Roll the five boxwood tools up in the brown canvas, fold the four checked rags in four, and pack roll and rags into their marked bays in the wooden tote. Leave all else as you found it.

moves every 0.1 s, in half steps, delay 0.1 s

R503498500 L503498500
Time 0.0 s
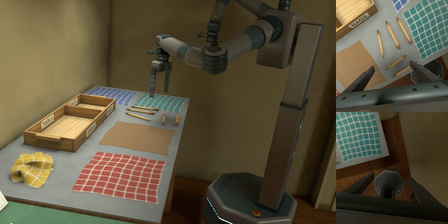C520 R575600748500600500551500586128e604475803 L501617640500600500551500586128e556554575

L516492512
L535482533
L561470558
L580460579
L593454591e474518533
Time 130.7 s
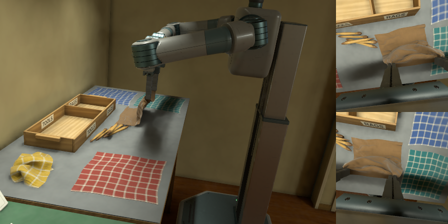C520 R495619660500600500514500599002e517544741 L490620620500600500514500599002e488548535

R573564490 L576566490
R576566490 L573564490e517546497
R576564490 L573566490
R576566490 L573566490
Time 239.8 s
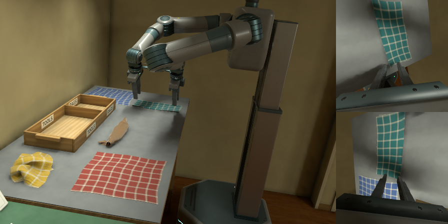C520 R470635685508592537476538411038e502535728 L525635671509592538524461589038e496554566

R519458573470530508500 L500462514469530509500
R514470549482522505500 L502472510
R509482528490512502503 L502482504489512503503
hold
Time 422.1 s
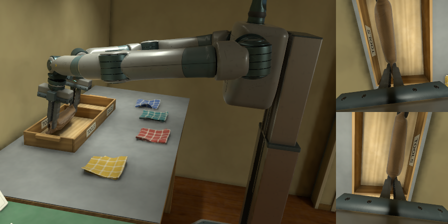C520 R400638602487599502402487514009e487561635 L393638551487599501598513487007e467554496

R522532494498500493500 L524530498500500494500
R527528495498500493500 L527528498500500492500
R528526494498500493500e500512486 L530528498500500492500
R530526495498500493500e498512487 L530526498500500492500
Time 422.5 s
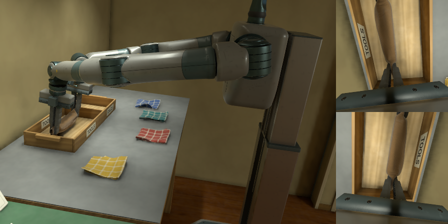C520 R403644601491600501401491514009e487564634 L396644550491600501599509487007e467557497

R528522494498500493500e500508489 L528522499500502492500
R528520494498500493500 L527518498
R525514494 L524514498500500494500
R522510494498498496500 L523510499
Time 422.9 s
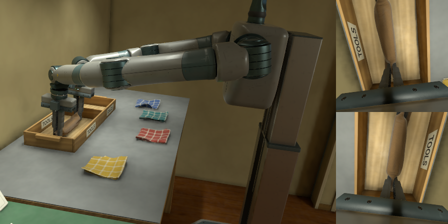C520 R407648601495600501401495514009e488565634 L400648550495600500599505486007e468560497

L517504500500500497500
R511502497
hold
hold
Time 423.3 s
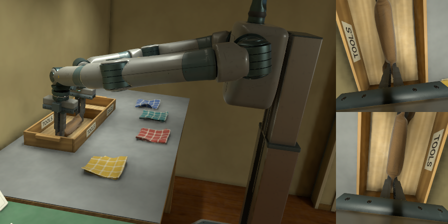C520 R409649600496600501401496513009e488566635 L402649550496600500599504486007e468560496

hold
hold
R503494497500500500505 L504496501500500500510e502496513
R503492497500500500517 L504494501500500500518
R503490497 L503490500
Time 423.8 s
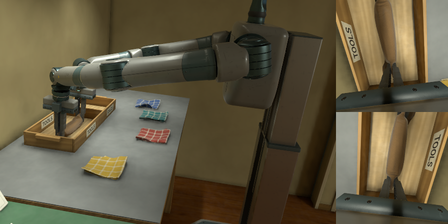C520 R409649600496600501401496513012e489566635 L402649550497600500599503486007e468560496

R503488500500500500516 L503490497500500500516
R503488500 L503488497
R504486501500500500513 L503486497501500501514
R504482501 L504480498
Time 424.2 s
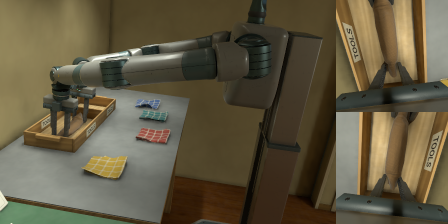C520 R409648600496600501401496513042e488566635 L402648550497600500599503486041e468559496

R506474500 L504472498
R506454500500500503500 L506452500500500503500
R508434500500500506500 L507434498500500503500
R508418500 L510418498500500506500
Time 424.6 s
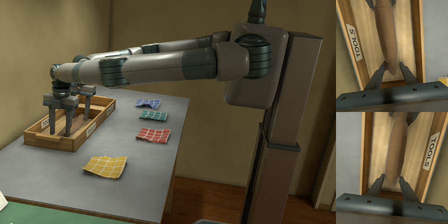C520 R409646600497600501401496513055e488564636 L402646550496600500599504486055e467557494

R511410500500500506500 L511412497500500506500
R517410494500500506500 L518410492502500507500e493448458
R527414487500500506497 L526414484502500504496e496450452
R543426469 L543426472e501452432
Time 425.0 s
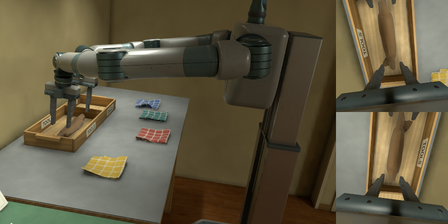C520 R410633600493600501401493513055e489559643 L403633550493600500599507486055e466550488

R560440457e503478523 L560442457
R567456450e503484517 L567458450500500500500
R563466455 L562466452
R547480468 L547478465
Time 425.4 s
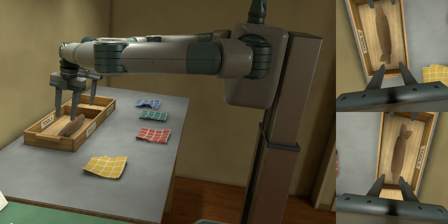C520 R416624596491600501401491513052e490555648 L409624546491600501599509486051e466543476

R528490482
hold
R506498500
hold
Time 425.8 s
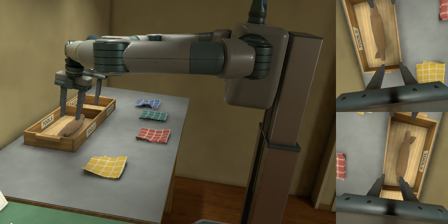C520 R423621591491600501401491513052e490554649 L416620540491600501599509487051e468541469

hold
hold
hold
R518498473499500501497 L519498483501500501497
R534500447 L536500462
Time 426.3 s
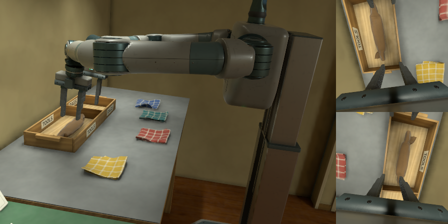C520 R423621591491600501401491513052e490554649 L416620540491600501599509486051e468541468

R556500412497500503500 L558500439503500503500
R568500391497500503500 L572502422504500501500
R576500376496500504500 L581502412504500501500
R577500372494500503497 L585502410504500501500
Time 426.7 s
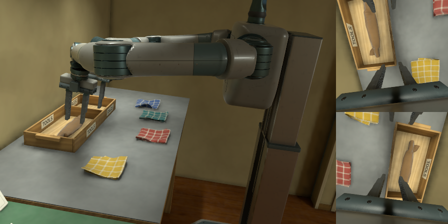C520 R430621578490599500401490513049e490556647 L423621532490599503599510487048e470541458

R579502374494500503500e486518442 L587502412504500501497
R580504375494500503500e486518437 L587504412504500501500
R583506375494498503500e487518435 L588508413506502500500
R585510376494498503500 L588512413
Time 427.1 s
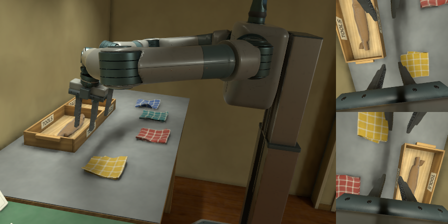C520 R442622559488599497402488514046e488559639 L436621518489599505598512487045e478542440

R585516379493500502500 L591516416
R588522382 L593522417503500500500e569508411
R590528385494500500500 L594526418503500500500e574508410
R592532386 L597532421504500498500e579512415
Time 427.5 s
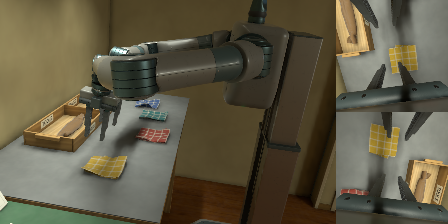C520 R452624543487599495402488514046e486563628 L447624507488599507598512486045e488543425

R593534387496498502500 L597534421e583514416
R591536390 L597536424e584514420
R585534399496500502500 L589532430503500500500e583508427
R573528412 L578528439e575506439
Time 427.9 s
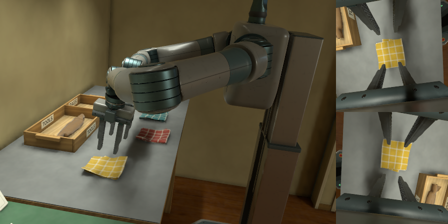C520 R467630523486599493402487514046e486568614 L463630493489599509598513487045e500545412

R552518439497500500500 L556518459501500499500e553506459
hold
R514502488
L506500500
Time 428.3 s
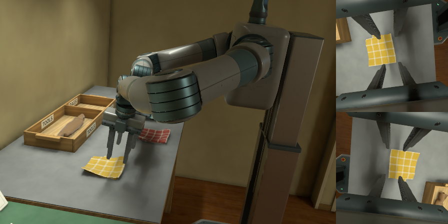C520 R475633514486599492402487514046e487572604 L471633486489599510598513487045e510546404

hold
hold
R503498500
hold
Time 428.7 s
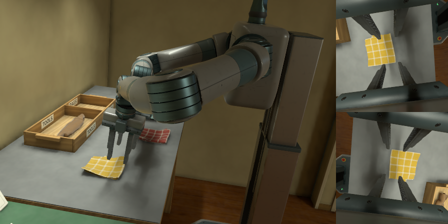C520 R475633514486599492402488514046e487572604 L471633486489599510598512487045e510546404

hold
R502498504
L503498503
hold
L503498503
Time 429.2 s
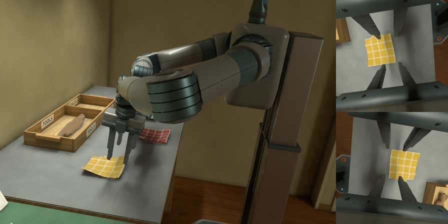C520 R475633514486599492402488514046e487572604 L472633486489599510598512487045e510546404

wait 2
R500518500499498499503 L502518507503498500503
R496538499497494497504 L503538511506496497505
R494558500496494496500 L503558514
R493566499496494499500 L500564514506496497500
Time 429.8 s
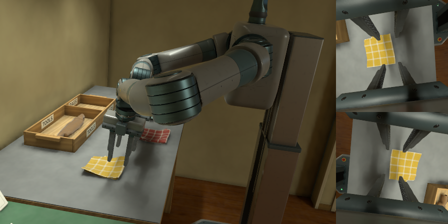C520 R475635514487599491402488513050e488573604 L472635487490599511599512487045e510547404

R497566500 L502564510
R500562500 L502560507
R501550501 L503548503
R501538501 L503538503500498500500
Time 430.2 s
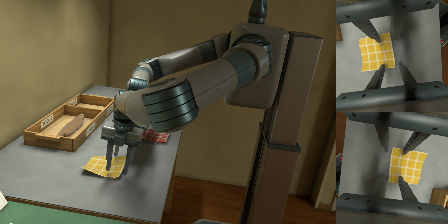C520 R474646513488599489401489511050e490579605 L472646488491599513599510489050e509552405

R501526501 L501526501
R500520503 L501520501
L501512501
hold
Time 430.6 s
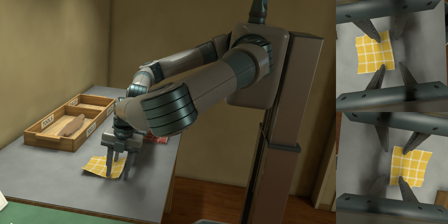C520 R474651513488599489401489510050e491582605 L471651488491599513599510490050e508554406

hold
hold
R499504501500500500495 L500502503501500501494
R497504503500500503488 L497502503500500503488
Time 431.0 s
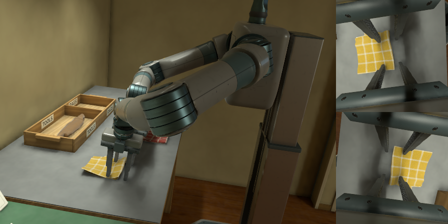C520 R474651513488599489401489510050e491582605 L472651488491599513599510490050e508554407

R493504502 L489502503502500507500
R492502503500500506494 L489502503502500507493
R489502503500500506500 L486502503502500507500
R489502503500500508493 L489502503500500508493
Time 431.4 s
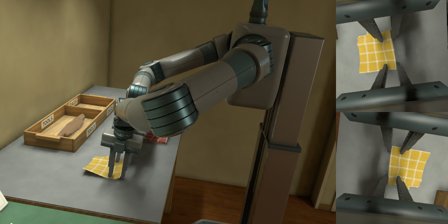C520 R473651513487599489401488510033e491582605 L471651488490599513599512490032e508555406

R486502503500500508500 L486502503502500510500
R489502503502500510493 L489500503502500513493
R489502503502500513500 L486500503503500514500
R492502503502500513500 L490500504503500514500
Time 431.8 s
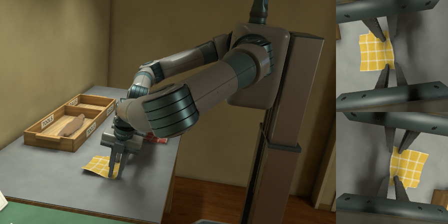C520 R471651514483598490402484510020e491582605 L469651489486598513598516490020e509555406

R493502502500500511500
hold
hold
hold
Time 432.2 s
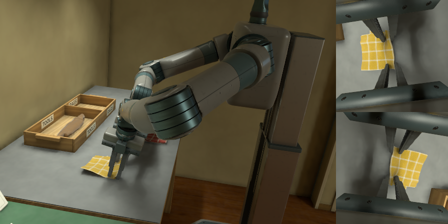C520 R471651514478597490403479510020e491582605 L469650489481597514598520490020e510556405

hold
R492504503502500510492 L490502502500500511492e503498497
R487504502502500518490 L486502503502500518490
R486502503501500525490 L487502505503500525496
R484502502501500528500 L489500503504500528494
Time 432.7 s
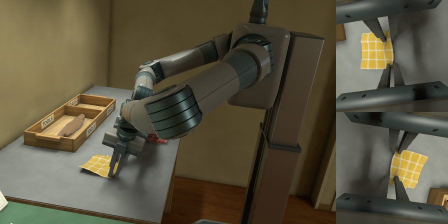C520 R471650514475596491403476510021e491581605 L468651489477596514596525490006e510555405

R483504503501500523500 L492500503
L494500503
R490506502500500508494
R496504502499500504494
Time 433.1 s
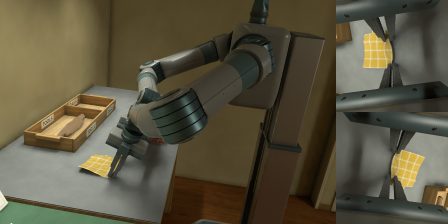C520 R469650514465593491406466510012e491581605 L467650489467593515594534491005e513557404

R496504502500500503495 L497502503500502503490
R499504501499500501495
hold
L501502501501500501500
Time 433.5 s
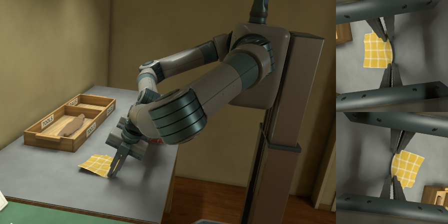C520 R469650514464593491407465510009e491582604 L466650489467593515593535490004e513557404

hold
hold
hold
R493490502 L496488502
R489476503e490478499 L490474502499500499500
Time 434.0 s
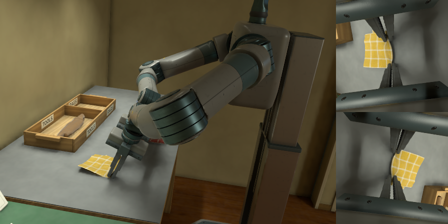C520 R469650514464593491407465510009e491582605 L466650489466593516593536491004e513557403

R483456503500500500500 L483456503
R482440505 L482440505500500497500
R479430505 L478430506
R473426505 L473426505
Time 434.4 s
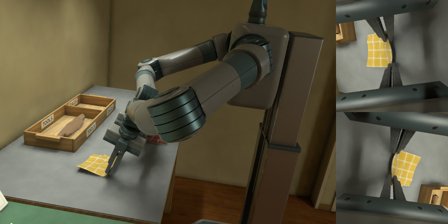C520 R466646514464593491407465510008e489578605 L464646489467593515593535491004e513555403

R466422506 L466422506
R461418507 L461418507
R456416508 L459416508
R456414508500500500500 L458414510
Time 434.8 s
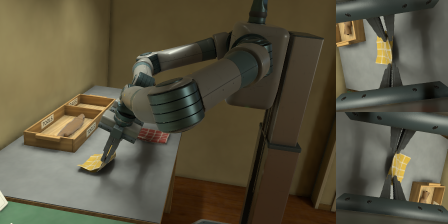C520 R462636515464593491407465510008e487571606 L460636490467593516594534491004e512550403

R458414512 L458414512e476458513
R461414521 L458414521e468460522
R463416536500502500500 L460416536499502501500
R466420553 L465420555
